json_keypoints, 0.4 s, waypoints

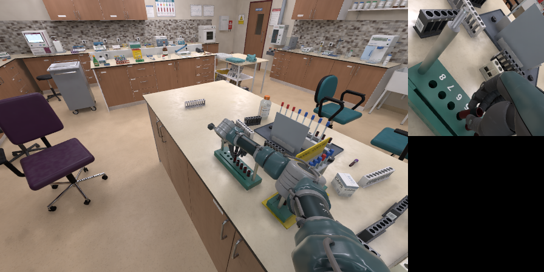R 606 -486 84, -10 2 -99, 28 -96 -5, 6, tips 16 38 124, 22 59 123, 4 59 121, -12 69 122, -27 71 109. Base. Head -29 35. Camera 132 -48 655, 71 -39 -58, -48 -88 0
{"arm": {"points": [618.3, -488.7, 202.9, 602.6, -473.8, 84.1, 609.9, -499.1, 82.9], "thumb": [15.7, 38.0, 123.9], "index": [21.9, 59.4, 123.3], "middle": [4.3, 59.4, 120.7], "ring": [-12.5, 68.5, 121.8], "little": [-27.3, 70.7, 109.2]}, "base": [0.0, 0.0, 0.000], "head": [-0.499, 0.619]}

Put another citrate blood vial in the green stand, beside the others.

{"arm": {"points": [620.1, -489.1, 193.1, 603.3, -476.1, 74.6, 608.9, -495.3, 73.4], "thumb": [15.7, 48.6, 120.6], "index": [21.5, 54.7, 121.9], "middle": [4.6, 55.1, 118.8], "ring": [-12.5, 68.8, 121.8], "little": [-27.6, 70.9, 109.1]}, "head": [-0.497, 0.617]}
